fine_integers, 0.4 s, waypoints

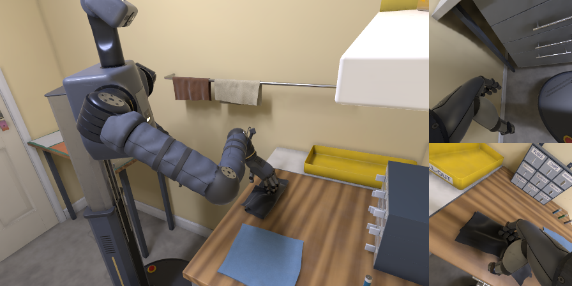R 510 -22 177, -4 19 -98, 84 -53 -14, 68, tips 15 5 125, 22 88 126, 4 89 125, -13 89 122, -27 87 110. L 201 260 3, -26 0 -97, -97 0 26, 85, tips 15 3 125, 21 -97 125, 4 -96 125, -13 -97 122, -27 -95 107. Base. Camera 321 -833 768, 2 90 -44, 99 -6 -8
51016,-2240,17674,-25959,-14104,-855,6843,1501,514,12461,2151,8828,12567,392,8886,12534,-1297,8936,12192,-2698,8740,10967,20111,25988,270,20854,-20796,-2713,8455,1485,297,12460,2094,-9687,12546,372,-9630,12522,-1286,-9710,12170,-2716,-9491,10700,0,0,0

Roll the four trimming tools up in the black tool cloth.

51969,-2962,17656,-25958,-14097,-873,6856,1503,485,12459,2146,8804,12564,397,8865,12536,-1293,8913,12191,-2781,9098,10832,20109,26008,286,20853,-20794,-2718,8405,1470,291,12462,2091,-9683,12548,372,-9641,12523,-1282,-9727,12169,-2823,-9777,10624,1,0,3
